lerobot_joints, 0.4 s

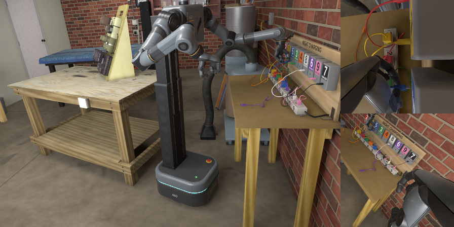R joints -13 49 33 115 93 -88 -39, 422 -432 1140, 2 17 -99, 70 70 14, 20, tips 17 21 108, 26 71 109, 6 44 74, -13 40 66. L joints 23 43 -5 78 46 -92 151, 614 467 1022, 61 -35 -71, 60 -38 70, 0, tips 16 -34 108, 25 -55 109, 6 -45 63, -14 -42 56. Torso joints 837. Base. Camera 871 -1459 1438, -52 76 -39, 84 53 -8
{"right_j1.pos": -13.2, "right_j2.pos": 49.0, "right_j3.pos": 32.9, "right_j4.pos": 114.8, "right_j5.pos": 92.9, "right_j6.pos": -88.5, "right_j7.pos": -38.9, "right_grip.pos": 21, "right_thumb_x.pos": 17.2, "right_thumb_y.pos": 21.2, "right_thumb_z.pos": 107.6, "right_index_x.pos": 26.2, "right_index_y.pos": 71.0, "right_index_z.pos": 108.8, "right_middle_x.pos": 5.6, "right_middle_y.pos": 44.3, "right_middle_z.pos": 74.4, "right_ring_x.pos": -13.1, "right_ring_y.pos": 40.4, "right_ring_z.pos": 66.3, "left_j1.pos": 22.8, "left_j2.pos": 43.5, "left_j3.pos": -5.0, "left_j4.pos": 77.9, "left_j5.pos": 46.4, "left_j6.pos": -91.9, "left_j7.pos": 151.0, "left_grip.pos": 0, "left_thumb_x.pos": 16.0, "left_thumb_y.pos": -34.2, "left_thumb_z.pos": 107.5, "left_index_x.pos": 24.6, "left_index_y.pos": -54.8, "left_index_z.pos": 109.0, "left_middle_x.pos": 5.6, "left_middle_y.pos": -45.3, "left_middle_z.pos": 63.3, "left_ring_x.pos": -13.5, "left_ring_y.pos": -42.5, "left_ring_z.pos": 56.1, "t1.pos": 837.0, "forward.pos": 0.0, "left.pos": 0.0, "turn_left.pos": 0.0}

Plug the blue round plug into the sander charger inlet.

{"right_j1.pos": -13.1, "right_j2.pos": 49.0, "right_j3.pos": 32.8, "right_j4.pos": 114.7, "right_j5.pos": 92.8, "right_j6.pos": -88.5, "right_j7.pos": -38.8, "right_grip.pos": 21, "right_thumb_x.pos": 17.1, "right_thumb_y.pos": 21.1, "right_thumb_z.pos": 107.5, "right_index_x.pos": 25.9, "right_index_y.pos": 71.4, "right_index_z.pos": 108.7, "right_middle_x.pos": 5.6, "right_middle_y.pos": 44.5, "right_middle_z.pos": 74.3, "right_ring_x.pos": -13.3, "right_ring_y.pos": 40.8, "right_ring_z.pos": 66.2, "left_j1.pos": 23.9, "left_j2.pos": 43.6, "left_j3.pos": -5.2, "left_j4.pos": 76.4, "left_j5.pos": 46.5, "left_j6.pos": -91.7, "left_j7.pos": 150.4, "left_grip.pos": 1, "left_thumb_x.pos": 17.8, "left_thumb_y.pos": -39.7, "left_thumb_z.pos": 105.2, "left_index_x.pos": 23.6, "left_index_y.pos": -49.6, "left_index_z.pos": 105.8, "left_middle_x.pos": 5.6, "left_middle_y.pos": -45.3, "left_middle_z.pos": 63.3, "left_ring_x.pos": -13.4, "left_ring_y.pos": -42.5, "left_ring_z.pos": 56.0, "t1.pos": 837.0, "forward.pos": 0.0, "left.pos": 0.0, "turn_left.pos": 0.0}
